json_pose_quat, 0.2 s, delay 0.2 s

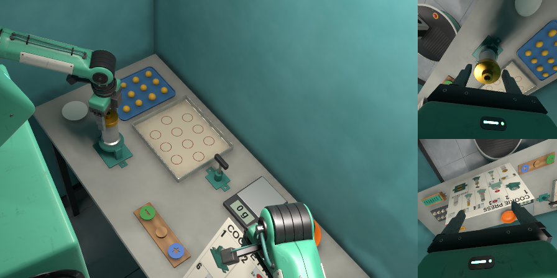R 459 -200 398, 0 0 -100, 0 100 0, 110. L 384 465 180, 0 0 -100, 75 66 0, 72. Base. Camera 131 -398 1281, 35 48 -80, 87 -48 9
{"right": {"position": [0.459, -0.200, 0.398], "rotation": [0.001, 0.000, -1.000, 0.000], "gripper": 0.110}, "left": {"position": [0.384, 0.465, 0.180], "rotation": [0.000, -0.410, -0.912, 0.001], "gripper": 0.072}, "base": [0.000, 0.000, 0.000]}

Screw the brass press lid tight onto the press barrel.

{"right": {"position": [0.459, -0.200, 0.397]}, "left": {"rotation": [0.000, 0.049, -0.999, 0.003]}}
